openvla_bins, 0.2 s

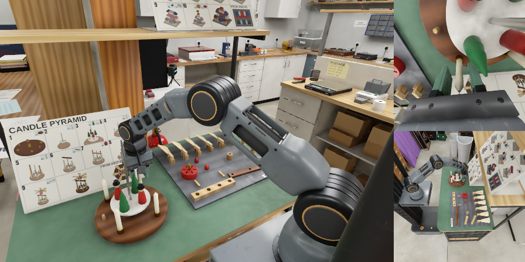R -209 160 820, -2 89 46, -84 24 -49, 36. Base. Camera 622, 2 -88 -47

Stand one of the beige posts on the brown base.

128 125 126 128 128 128 98 128 128 128
